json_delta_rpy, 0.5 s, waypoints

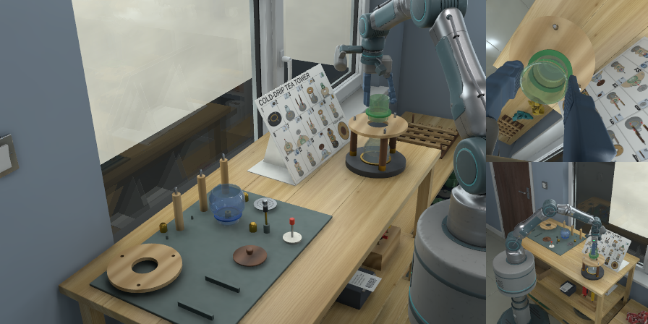R 510 -442 229, 1 0 -100, 86 50 1, 65. Base. Camera -190 1222 946, 52 -72 -46, -82 -57 -4

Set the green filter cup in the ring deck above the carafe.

{"arm": {"position": {"x": -0.7, "y": -0.5, "z": -30.4}, "rotation": {"roll": 0.5, "pitch": 0.1, "yaw": -0.2}, "grip": 0.65}}
